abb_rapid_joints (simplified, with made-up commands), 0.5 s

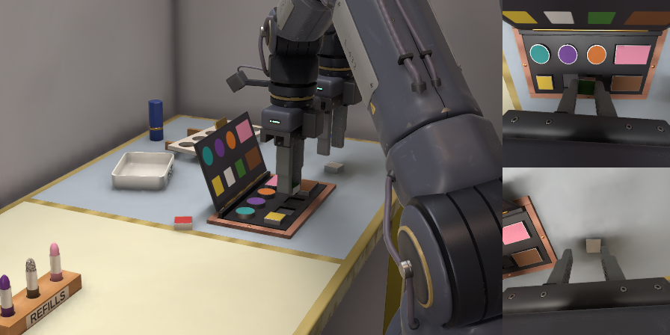R joints -1 25 -20 100 -14 51 -6, 446 -340 852, 0 1 -100, -4 -100 -1, 41. L joints -48 61 -4 71 -12 63 56, 431 -166 843, 0 1 -100, 6 -100 -1, 24. Torso joints 420. Camera -68 796 1259, 48 -81 -34, -86 -51 2
T_ROB_R: MoveAbsJ [-1.0,24.7,-19.7,100.0,-13.8,51.4,-6.2], v10, fine, tool0;
T_ROB_R: g_MoveTo 40.5;
T_ROB_L: MoveAbsJ [-47.6,60.9,-4.0,71.2,-12.0,63.3,55.6], v10, fine, tool0;
T_ROB_L: g_MoveTo 24.4;
Set_torso [419.8];

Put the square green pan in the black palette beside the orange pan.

T_ROB_R: MoveAbsJ [0.8,26.4,-20.6,100.5,-13.3,48.7,-5.6], v50, fine, tool0;
T_ROB_L: MoveAbsJ [-48.9,63.4,-4.9,69.8,-10.9,61.7,60.4], v50, fine, tool0;
T_ROB_L: g_MoveTo 20.5;
